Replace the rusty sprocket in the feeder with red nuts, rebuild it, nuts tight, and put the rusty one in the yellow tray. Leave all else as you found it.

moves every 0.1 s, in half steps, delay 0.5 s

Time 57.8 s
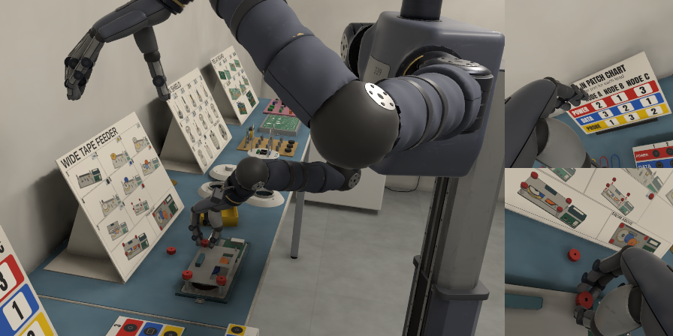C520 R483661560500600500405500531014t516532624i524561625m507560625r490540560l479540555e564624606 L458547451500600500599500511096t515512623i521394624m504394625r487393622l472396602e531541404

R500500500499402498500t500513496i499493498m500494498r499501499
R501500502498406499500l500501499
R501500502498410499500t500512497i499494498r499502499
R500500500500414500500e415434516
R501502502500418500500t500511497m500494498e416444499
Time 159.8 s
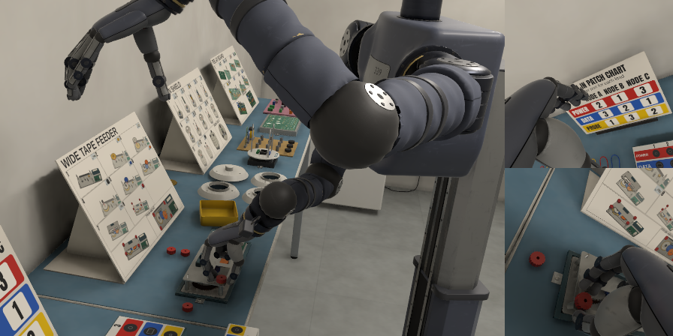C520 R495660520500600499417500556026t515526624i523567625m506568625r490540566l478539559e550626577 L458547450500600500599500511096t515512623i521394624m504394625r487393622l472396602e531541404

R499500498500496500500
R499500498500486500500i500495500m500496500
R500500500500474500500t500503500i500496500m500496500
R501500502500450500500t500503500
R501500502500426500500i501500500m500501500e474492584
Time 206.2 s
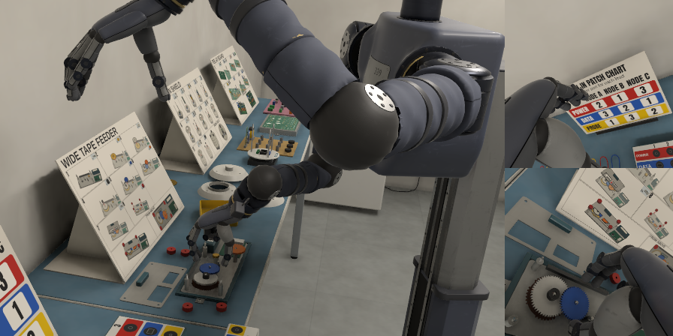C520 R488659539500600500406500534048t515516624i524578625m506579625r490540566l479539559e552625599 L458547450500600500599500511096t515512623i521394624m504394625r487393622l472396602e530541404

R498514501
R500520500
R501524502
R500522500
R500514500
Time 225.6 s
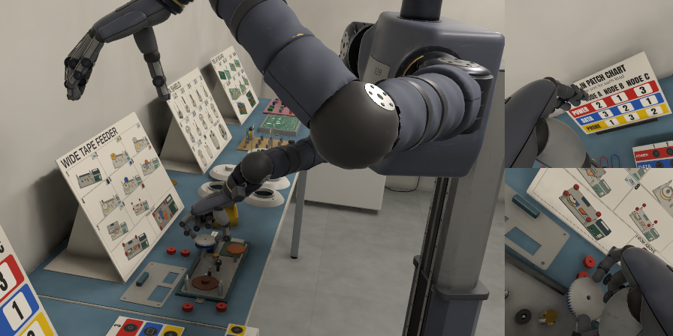C520 R483661561500600500402500517028t516518607i516577608m506545563r490543556l478542550e554617623 L458547450500600500599500511096t515512623i521394624m504394625r487393622l472396602e531541404

R502510499
hold
R500504500
hold
hold
hold
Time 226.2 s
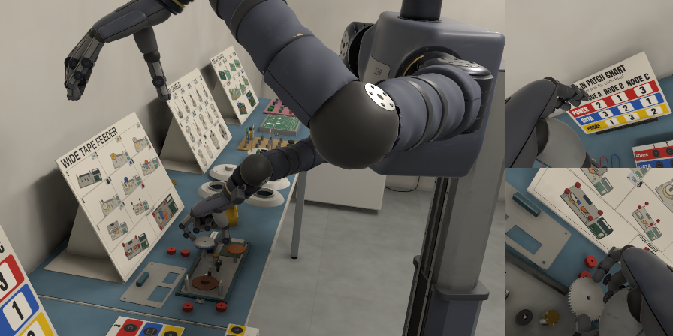C520 R483663561500600500402500517028t517518607i516577608m506545563r490543556l478542550e555617623 L458547450500600500599500511096t515512623i521394624m504394625r487393622l472396602e531541404

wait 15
Rt500503499i500497499
R500500500t500501500i500499500
R500498500t500499500i500501500
R500496500t500497501i500503502
R501488502t499496503i499504504
R501478502t499496503i499502503m500499505r500499502l500499501
R500464500m500500506r500498506l501498505
R500456500i500500499m500500506r500499505l500498504
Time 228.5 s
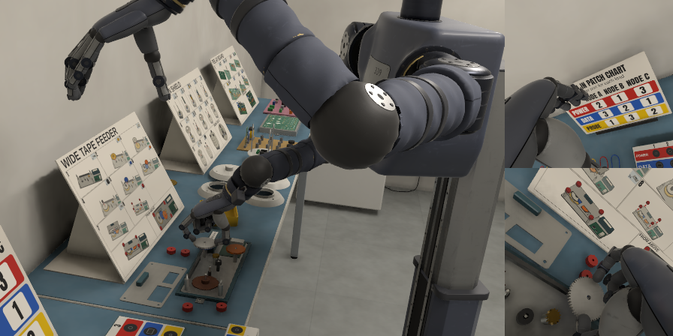C520 R483663561500600500402500517028t517518607i516577608m506545563r490543556l478542550e555617623 L458547450500600500599500511096t515512623i521394624m504394625r487393622l472396602e531541404

R500470500i500500499m500500506r500499503l501498506
Rm500499505r500498503
R500500500m500499504r500498504l501500504
Rr500499503l500500502
R501500498t501504497i501496498m500500501r500501503l500500502
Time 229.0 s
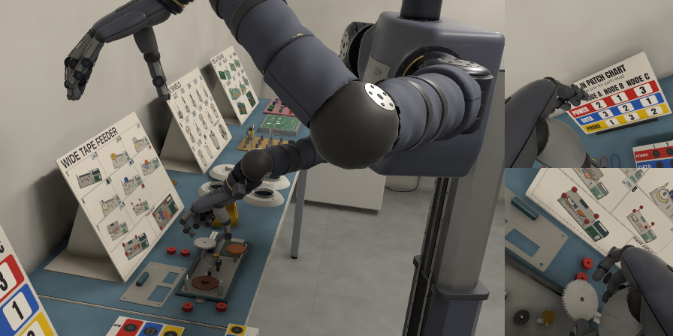C520 R483657561500600500402500517034t516514610i515580611m506544568r490541559l478540553e553616623 L458547451500600500599500511096t515512623i521394624m504394625r487393622l472396602e531541404

R501500483t502511497i502488498
R502500464t501511497e486512473
R505500445t499502499i500499498e483518455
R507500423t500505498i501496497m500500498r500500498l500501498e481524435
R510500404t500499500i500498500m500500501r499500500l501500500
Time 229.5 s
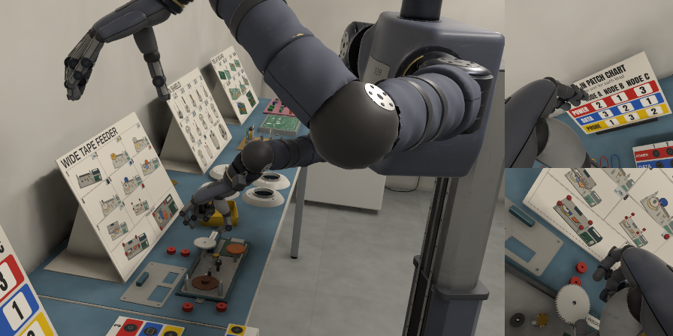C520 R483655561500600500402500517033t516513610i515580610m506543574r490539564l479539559e553616623 L458547451500600500599500511096t515512623i521394624m504394625r487393622l472396602e531541404

R510504397t500501500m500500501r500500501
R509530421t500499500i500500501m500500501r500500501l500500501
R505554453t501505498i501495498m500500498r500500499l500500499
R503558480t501502500i500499500m500501500r499500500l499500500
R501550498t500503500i500497499m500500499r500500499l500500499e504500501
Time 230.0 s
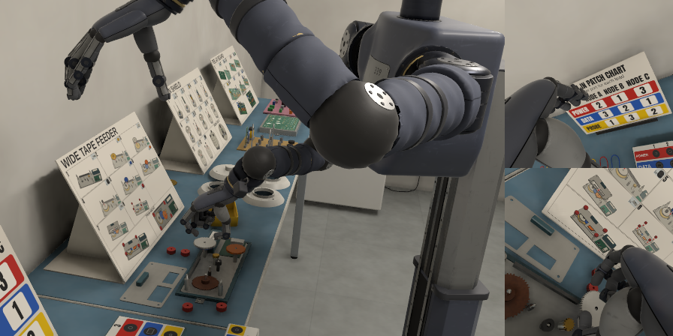C520 R484655546500600500402500517018t516524606i517570606m506543573r490540565l479539559e549622608 L458547451500600500599500511096t515512623i521394624m504394625r487393622l472396602e531541404

R501536502t500499501i499502501m500500501r500500501l500500501
R501524502l501500500
R500518500
R500516500
hold
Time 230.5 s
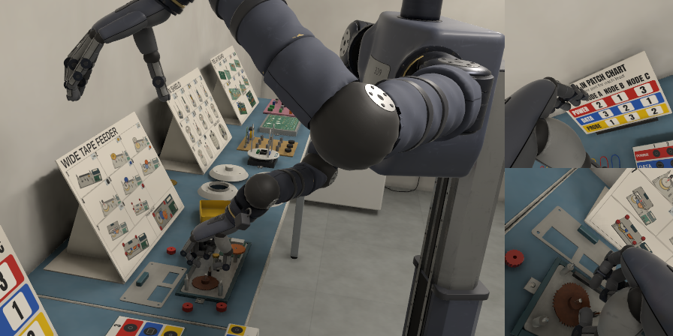C520 R486665531500600500402500517014t517526606i518566607m506544573r490540565l478539559e550625598 L458547450500600500599500511096t515512623i521394624m504394625r487393622l472396602e531541404

hold
hold
hold
Rt500504500i500496500
Rt500510500i501492500
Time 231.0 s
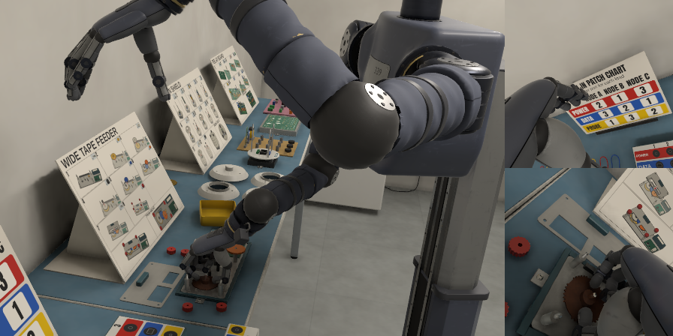C520 R486671531499600500402499517015t517525606i517568607m506543574r490540566l479539559e550625598 L458547450500600500599500511096t515512623i521394624m504394625r487393622l472396602e531541404

Rt500503499i500498499r500500499
R498502501t501505498i501496498m500500497r500500497l500500498
Rt501506497i501493497
Rt501507497i501493497m500500497r500500497l501500497
R500498500t501507498i501493498m500500497r500500497
R500492500i501494498m500500497l501501497
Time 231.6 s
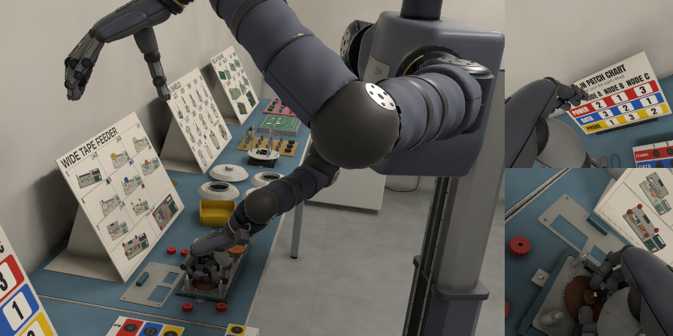C520 R486671531499600500402500517007t517531606i518563608m506543574r490540566l479539559e550625598 L458547450500600500599500511096t515512623i521394624m504394625r487393622l472396602e531541404

R500484500t500503499i501497499m500500497r500500497
R500480500t500502499m500500497l500500498
R500480500m500500497r500501497l500500498
R500478500i500497499m500500497l500500498
R500474500t500504498i500496498r500501498l500501498
